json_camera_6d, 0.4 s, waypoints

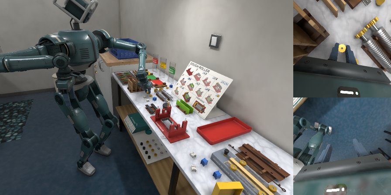R -397 13 819, -3 87 48, 12 49 -87, 66. L 11 -50 1306, 23 56 79, 86 27 -43, 22. Base. Camera 597, 4 -88 -48
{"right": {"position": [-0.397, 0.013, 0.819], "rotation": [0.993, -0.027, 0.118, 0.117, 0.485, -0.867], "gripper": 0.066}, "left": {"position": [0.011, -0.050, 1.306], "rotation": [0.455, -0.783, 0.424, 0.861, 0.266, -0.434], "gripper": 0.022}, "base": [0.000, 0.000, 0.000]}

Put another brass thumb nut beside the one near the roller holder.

{"right": {"position": [-0.396, 0.013, 0.819], "rotation": [0.993, -0.023, 0.120, 0.116, 0.486, -0.866], "gripper": 0.066}, "left": {"position": [0.011, -0.046, 1.308], "rotation": [0.456, -0.780, 0.429, 0.861, 0.264, -0.435], "gripper": 0.036}, "base": [0.000, 0.000, 0.000]}
